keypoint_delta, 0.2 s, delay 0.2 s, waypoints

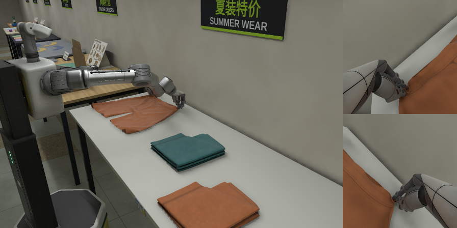R 15 752 1837, 5 100 3, 70 -6 71, 0, tips 21 60 129, 31 62 138, 5 46 130, -11 49 129. L -188 752 2123, 4 100 3, -90 5 -43, 0, tips 17 -41 135, 26 -53 135, 7 -54 136, -11 -51 132. Base. Camera 1587, -2 40 92, 100 4 0

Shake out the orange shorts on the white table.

R513500470499501499498501500t501519488i488469487m500500500r500501500 L523499477500501499500501500t505461480i492521489m499513493r500499500 B501501518
